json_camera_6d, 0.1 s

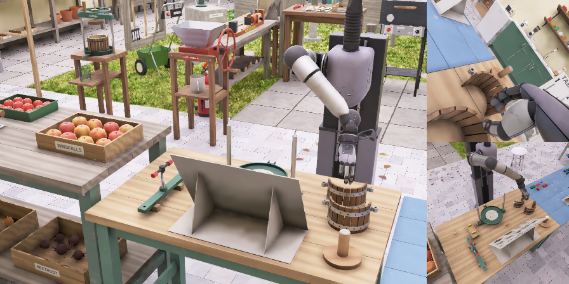R 454 123 1699, 1 92 40, -26 39 -88, 26, tips 13 20 104, 20 58 105, 6 59 105, -9 34 55. Base. Camera 938, -2 -92 -40
{"arm": {"position": [0.454, 0.123, 1.699], "rotation": [0.965, 0.092, -0.245, -0.261, 0.390, -0.883], "gripper": 0.026, "thumb": [0.013, 0.020, 0.104], "index": [0.020, 0.058, 0.105], "middle": [0.006, 0.059, 0.105], "ring": [-0.009, 0.034, 0.055]}, "base": [0.000, 0.000, 0.000]}

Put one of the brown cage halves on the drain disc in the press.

{"arm": {"position": [0.454, 0.148, 1.711], "rotation": [0.965, 0.091, -0.245, -0.261, 0.390, -0.883], "gripper": 0.026, "thumb": [0.013, 0.019, 0.104], "index": [0.020, 0.058, 0.105], "middle": [0.006, 0.059, 0.105], "ring": [-0.009, 0.034, 0.055]}, "base": [0.000, 0.000, 0.000]}
